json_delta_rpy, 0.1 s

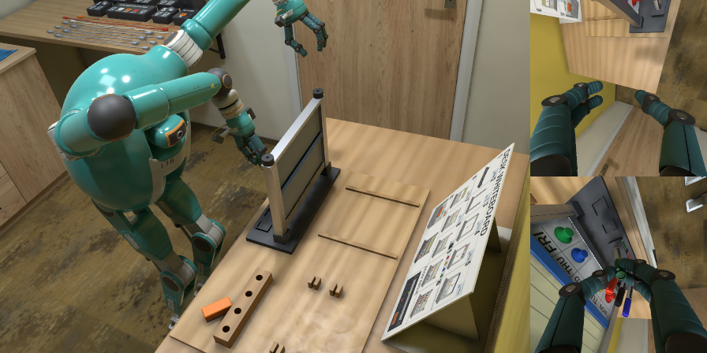R 457 -10 171, 31 4 -95, -89 36 -27, 5, tips 0 -12 145, 12 9 146, -12 11 147. L 485 295 338, 46 1 -89, -89 0 -46, 45, tips 0 32 146, 12 -30 146, -12 -31 147. Base. Camera 1060 -836 980, -44 62 -65, 87 48 -14

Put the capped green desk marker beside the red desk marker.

{"right": {"grip": 0.00}}
